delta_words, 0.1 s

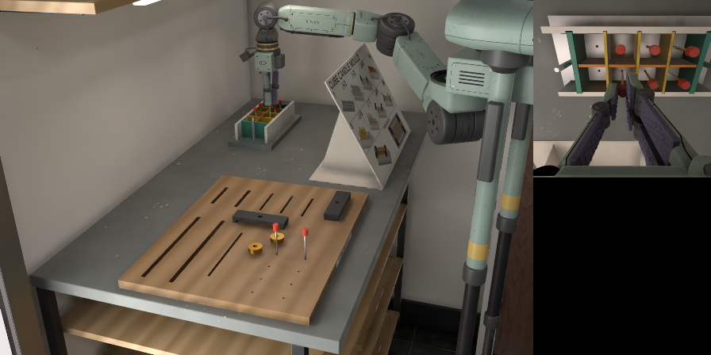R -10 574 1797, 0 100 0, 36 0 93, 9. Base. Camera 690, -1 42 91, 100 3 0

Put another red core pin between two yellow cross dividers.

R down 4 near 1 tipaway 0 close 9 B500500500
